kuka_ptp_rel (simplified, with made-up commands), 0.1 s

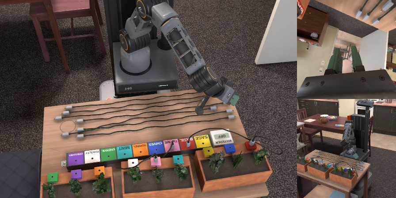R joints -23 22 87 46 64 60, 488 317 928, -7 67 -74, -83 -45 -33, 24. Torso joints 307. Base. Camera 1196 -68 1886, -61 7 -79, 11 99 0

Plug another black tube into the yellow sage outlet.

PTP_REL {A1 0.22, A2 0.02, A3 2.47, A4 3.19, A5 -1.42, A6 0.50}
